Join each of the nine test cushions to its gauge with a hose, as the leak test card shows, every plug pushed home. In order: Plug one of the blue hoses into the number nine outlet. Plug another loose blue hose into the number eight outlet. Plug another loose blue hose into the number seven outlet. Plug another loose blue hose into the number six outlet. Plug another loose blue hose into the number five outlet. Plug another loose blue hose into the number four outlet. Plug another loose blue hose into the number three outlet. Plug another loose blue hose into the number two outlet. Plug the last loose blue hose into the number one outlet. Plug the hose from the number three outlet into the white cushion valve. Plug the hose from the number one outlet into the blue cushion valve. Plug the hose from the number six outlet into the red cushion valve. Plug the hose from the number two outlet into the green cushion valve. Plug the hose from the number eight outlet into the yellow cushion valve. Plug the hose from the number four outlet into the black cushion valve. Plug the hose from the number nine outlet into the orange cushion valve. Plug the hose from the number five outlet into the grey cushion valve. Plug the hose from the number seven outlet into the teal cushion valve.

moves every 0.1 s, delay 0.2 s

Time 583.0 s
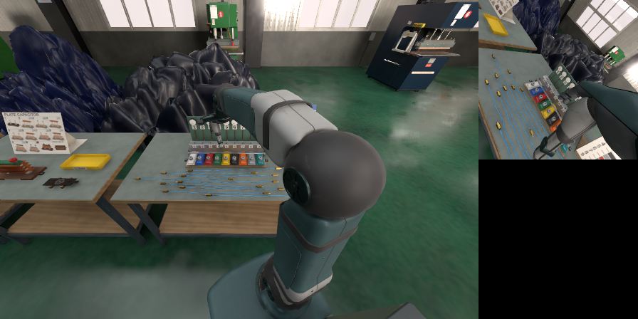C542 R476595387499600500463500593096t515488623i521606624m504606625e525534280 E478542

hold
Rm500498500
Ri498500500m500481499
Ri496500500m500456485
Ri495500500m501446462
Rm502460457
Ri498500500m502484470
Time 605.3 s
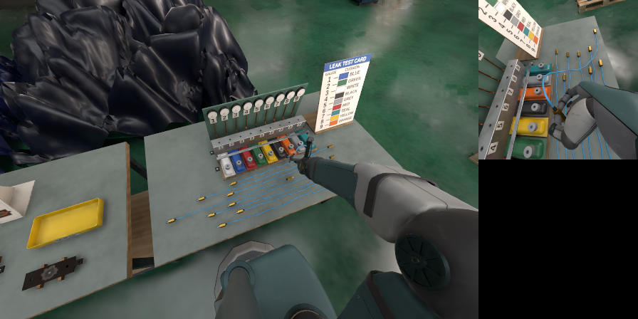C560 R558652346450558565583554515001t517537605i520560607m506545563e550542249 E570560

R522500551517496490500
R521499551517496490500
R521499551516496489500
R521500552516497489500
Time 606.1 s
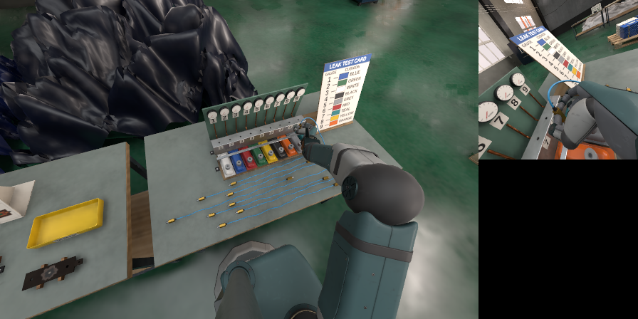C560 R574651390457539581590514541001t517537605i520560607m506545563e557568273 E570560

R519508547513499490500
R516516542510500493500
R512525534506500495500
R510530528
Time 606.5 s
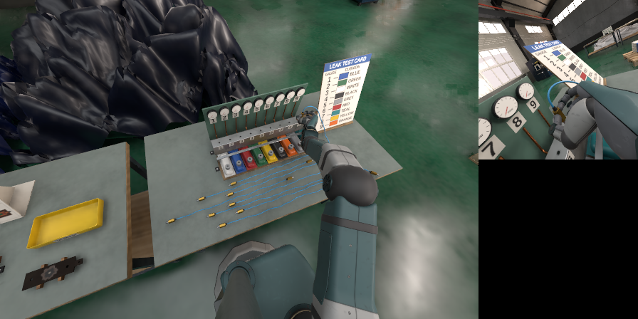C560 R581653410460531586590494544001t517537605i520560607m506545563e560590282 E570560

R507525518
R504513507
hold
Rt504515492i501486492m500500499
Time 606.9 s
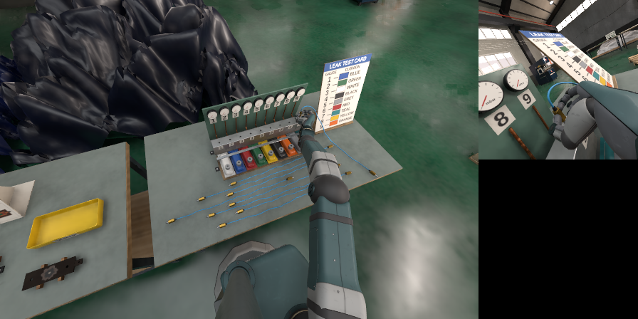C560 R583663418461530587589491544001t517537605i520560607m506545563e561609285 E570560

Rt503511495i500489494m500500498
Rt503508496i500492496m500500499
hold
Rm500500501
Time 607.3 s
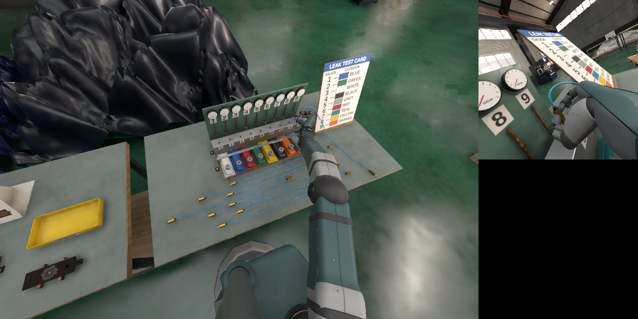C560 R583662418461530587590491544002t519536606i518560607m506545561e561609285 E570560

hold
R500501500501500500500
R501506499502500498500
R503511498502500497500
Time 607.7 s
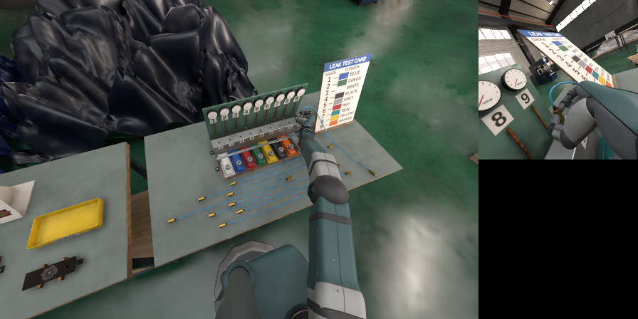C560 R584662418461529587590490543002t519536606i518559607m506545562e561610285 E570560

R503511498502500498500
R501507499
R500505499
R500504500
